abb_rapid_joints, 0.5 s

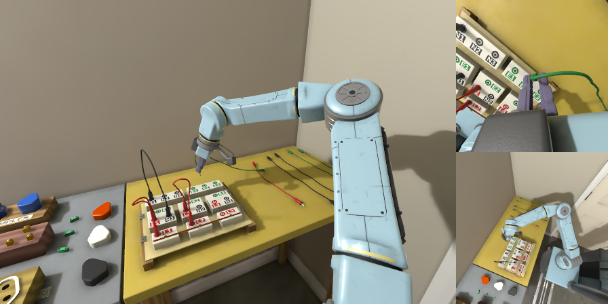R joints 47 50 83 98 -65 67 -27, 597 57 103, 23 30 -92, 78 -62 0, 10. Torso joints 349. Camera 0 198 426, 84 -35 -41, -39 -92 -4
MoveAbsJ [47.4,49.9,82.7,98.2,-65.3,66.8,-27.1], vmax, fine, tool0;
g_MoveTo 10.4;
Set_torso [348.6];

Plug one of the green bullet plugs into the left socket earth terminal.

MoveAbsJ [35.5,58.8,84.6,88.0,-65.0,69.7,-45.7], vmax, fine, tool0;
g_MoveTo 0.0;
